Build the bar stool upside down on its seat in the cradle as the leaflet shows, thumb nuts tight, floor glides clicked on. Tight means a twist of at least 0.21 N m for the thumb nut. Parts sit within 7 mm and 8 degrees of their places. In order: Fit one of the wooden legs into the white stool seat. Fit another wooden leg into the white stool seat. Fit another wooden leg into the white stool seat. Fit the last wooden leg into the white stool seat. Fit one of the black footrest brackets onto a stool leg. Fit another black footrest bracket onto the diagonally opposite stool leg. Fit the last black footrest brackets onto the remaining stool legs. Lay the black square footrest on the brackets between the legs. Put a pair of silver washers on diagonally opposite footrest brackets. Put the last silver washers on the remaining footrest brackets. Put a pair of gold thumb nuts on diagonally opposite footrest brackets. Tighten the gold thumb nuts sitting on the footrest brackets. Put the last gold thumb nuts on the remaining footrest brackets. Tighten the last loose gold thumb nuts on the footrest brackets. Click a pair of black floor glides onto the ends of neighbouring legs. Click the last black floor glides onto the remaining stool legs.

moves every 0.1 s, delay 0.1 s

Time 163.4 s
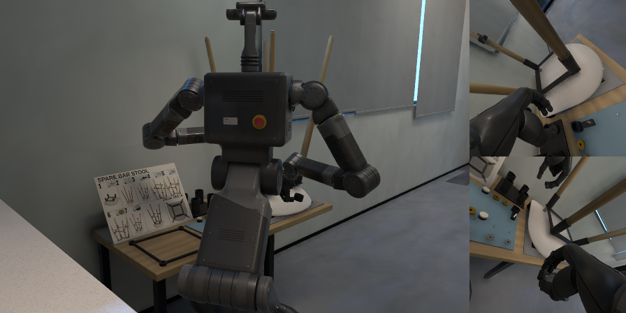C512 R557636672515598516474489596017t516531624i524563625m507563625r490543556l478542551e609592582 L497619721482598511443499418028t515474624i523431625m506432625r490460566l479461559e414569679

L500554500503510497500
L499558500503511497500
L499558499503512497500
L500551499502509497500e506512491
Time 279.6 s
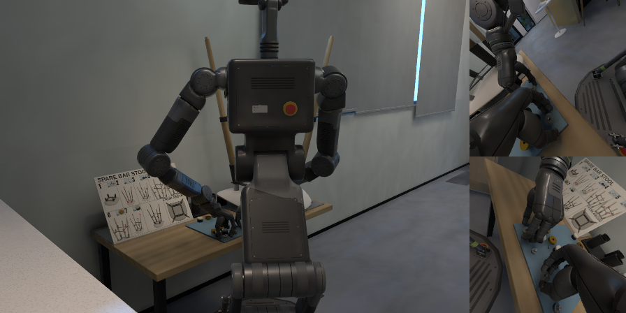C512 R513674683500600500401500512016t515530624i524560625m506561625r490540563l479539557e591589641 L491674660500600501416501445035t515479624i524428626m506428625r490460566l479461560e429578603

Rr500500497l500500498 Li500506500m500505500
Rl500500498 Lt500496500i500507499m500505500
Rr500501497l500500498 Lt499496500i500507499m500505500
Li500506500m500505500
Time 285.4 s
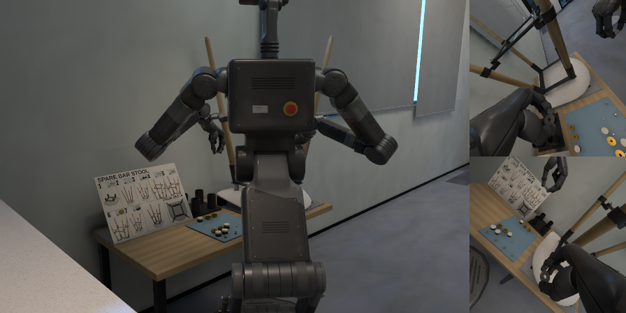C512 R564603690502600502421500561016t515529625i524560625m506561625r490543556l478541551e639574626 L481590704498600501442499418016t514469624i524439625m506437626r490457556l478458551e422570629

hold
B500499501
B500496503
L500499501 B500492507
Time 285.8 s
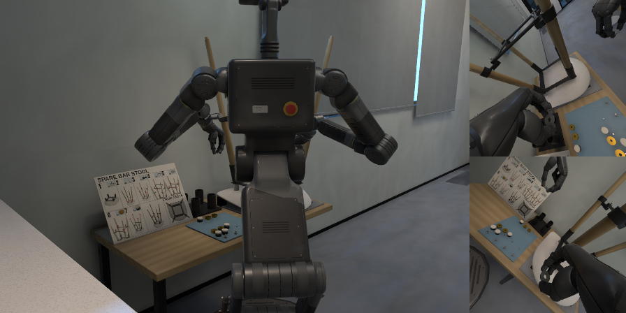C512 R564603690502600502421500561016t515529625i524560625m506561625r490543556l478541551e639574626 L481590704498600501442499418016t514469624i524439625m506437626r490457556l478458551e422570629

B500487511
B500482514
B501478518
B501473522
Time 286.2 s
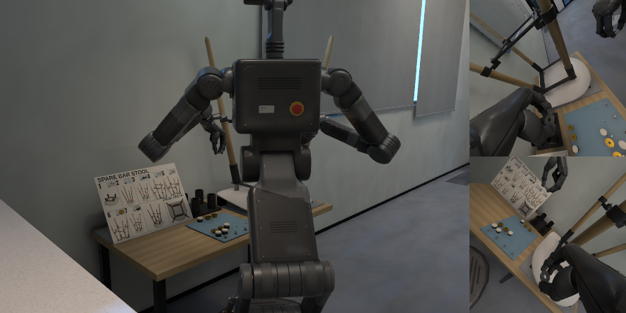C512 R567603691502600502419500558016t515529625i524560625m506561625r490543556l478541551e644573630 L483590703498600501445499416016t514469624i524439625m506437626r490457556l478458551e426570626

B501469525
B501465528
B501462531
B501458535
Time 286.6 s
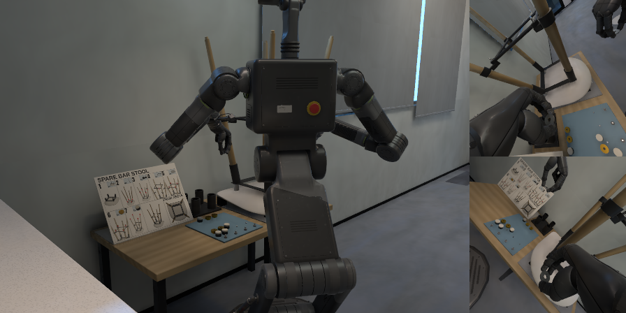C512 R574603695502600502414500552016t515529625i524560625m506561625r490543556l478541551e655573639 L490590700498600501452499412016t514469624i524439625m506437626r490457556l478458551e438570620

Lt500484495m500510496 B502454538
B502451540
B503447543
B503444546
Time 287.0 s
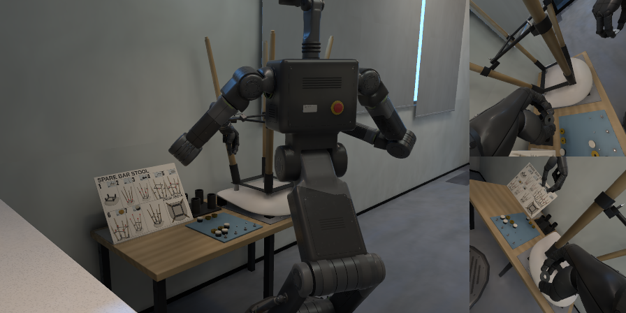C512 R584603702501600502409500542016t515529625i524560625m506561625r490543556l478541551e670574654 L500590697498600500462500407016t513469624i524440625m506437626r490457556l478458551e457570611

B503442548
B503439550
B503436552
B503435554
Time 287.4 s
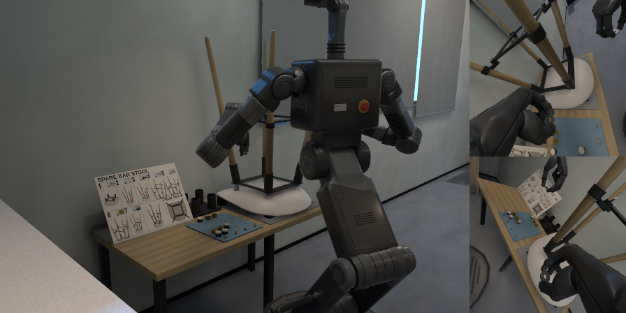C512 R595603712501600503404500528016t515529625i524560625m506561625r490543556l478541551e687574677 L513590695498600500476500403016t513469624i524440625m506437626r490457556l478458551e482570604

Lt502484495 B504432556
B504430557
B504430557
B504429559
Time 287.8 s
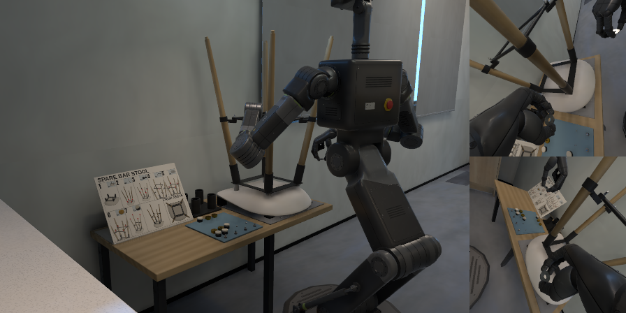C512 R607603725500600503401500512016t515529625i524560625m506561625r490543556l478541551e703574705 L528590695498600500492499400016t514469624i524440625m506437626r490457556l478458551e512570600

B505428560
B505427560
B504427559
B504427559
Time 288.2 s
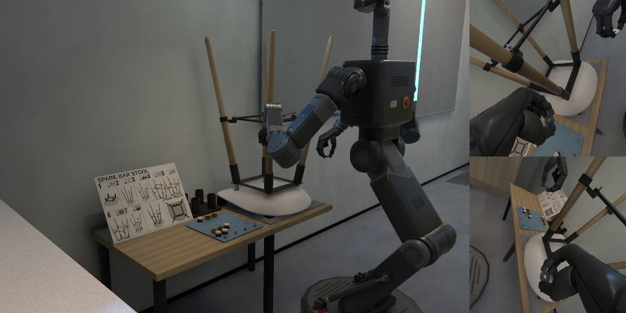C512 R615603741500600503400500494016t515529625i524560625m506561625r490543556l478541551e713574738 L543590697498600499510499401016t514469624i524440625m506437626r490457556l478458551e544570601

B504427560
B505428560
B504430557
B504431556
